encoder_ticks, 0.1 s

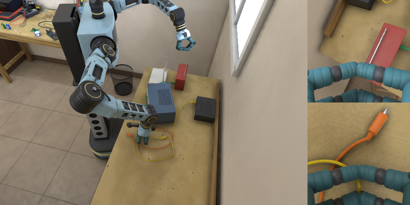R joints 46 106 -87 121 -97 61 112, 222 -452 11, -19 2 -98, 9 100 0, 0, tips 19 -4 108, 19 5 108, -19 6 108, -19 -6 108. L joints 98 33 -97 97 91 -55 68, 544 6 219, 30 -42 -85, -95 -11 -28, 0, tips 19 3 108, 19 -6 109, -19 -5 107, -19 4 107. Torso joints 704. Base. Camera 213 -986 946, 8 64 -77, 99 -11 2
2577,3251,1054,3427,944,2740,3322,0,19,-4,108,19,5,108,-19,6,108,-19,-6,108,3166,2419,941,3148,3082,1418,2819,0,19,3,108,19,-6,109,-19,-5,107,-19,4,107,704,0,0,2048

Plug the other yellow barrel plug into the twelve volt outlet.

2566,3272,1037,3456,940,2717,3393,0,19,7,98,19,-12,92,-19,-10,93,-19,10,93,3166,2419,940,3148,3082,1418,2820,0,19,-8,98,19,12,92,-19,10,93,-19,-11,93,704,0,0,2048
